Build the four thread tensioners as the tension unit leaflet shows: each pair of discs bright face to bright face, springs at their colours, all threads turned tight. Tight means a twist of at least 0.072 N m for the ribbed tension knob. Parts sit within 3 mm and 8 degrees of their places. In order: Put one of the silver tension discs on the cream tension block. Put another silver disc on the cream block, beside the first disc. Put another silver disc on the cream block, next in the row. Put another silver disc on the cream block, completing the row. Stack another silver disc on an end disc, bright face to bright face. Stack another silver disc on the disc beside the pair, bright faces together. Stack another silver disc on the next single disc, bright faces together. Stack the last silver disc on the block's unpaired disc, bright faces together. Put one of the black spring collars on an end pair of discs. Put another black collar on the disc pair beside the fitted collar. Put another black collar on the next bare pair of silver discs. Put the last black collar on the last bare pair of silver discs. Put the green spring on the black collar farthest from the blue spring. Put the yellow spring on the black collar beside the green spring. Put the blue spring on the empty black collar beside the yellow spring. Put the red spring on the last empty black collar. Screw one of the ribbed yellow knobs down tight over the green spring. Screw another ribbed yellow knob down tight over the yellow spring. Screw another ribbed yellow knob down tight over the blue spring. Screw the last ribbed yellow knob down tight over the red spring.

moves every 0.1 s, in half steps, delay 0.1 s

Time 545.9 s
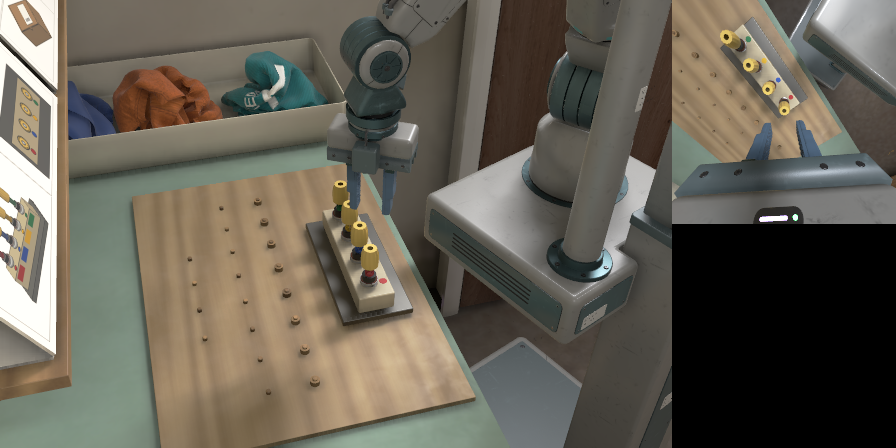C539 R516665467500600500596500472034e580551490

hold
hold
hold
hold
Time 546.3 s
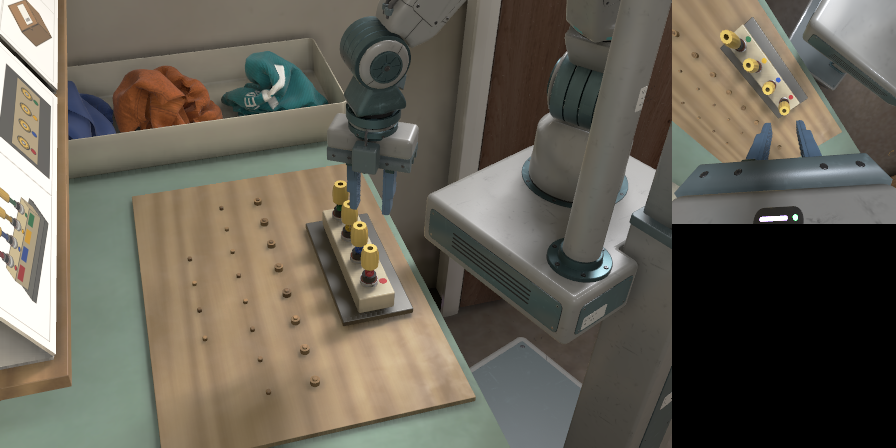C539 R516665467500600500596500472034e580551490

done
